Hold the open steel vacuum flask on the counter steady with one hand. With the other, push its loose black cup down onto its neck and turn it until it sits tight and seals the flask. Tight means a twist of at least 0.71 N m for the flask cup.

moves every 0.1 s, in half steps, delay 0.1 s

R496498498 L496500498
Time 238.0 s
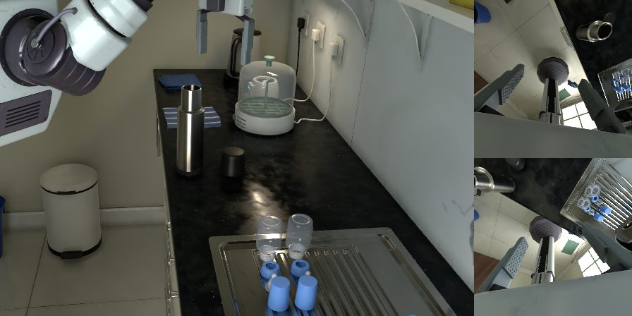C526 R493580525500600500582500442104e493500463 L424571588500600500582500442104e364495568

R497506497500490494500 L501508499497506497500
R497516497499476487500 L510520502493514493500
R497532500498456477500 L520538506489524486500
R497544503498436469500 L528554512484534480500
R497554508498422466500e492498527 L534564512481540474500
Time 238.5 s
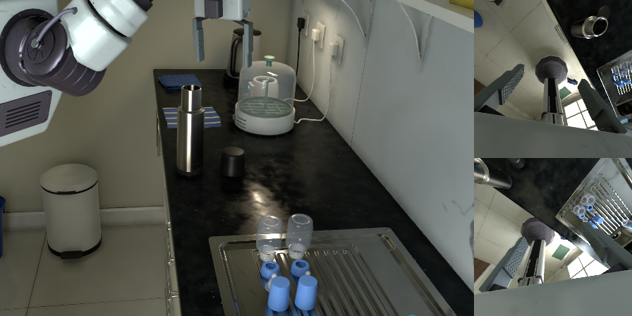C526 R493584525509600500591492458104e493499464 L427576589505600495575493434104e363498571

R500554511494414467500 L535568511481542468500
R501554516492414471500 L537566509484540466500
R502554520489414474500 L535566508485538464500
R506558530488412478500 L538568508487538463500
R512562539485412481500e528550550 L541572505487538457500e479582550
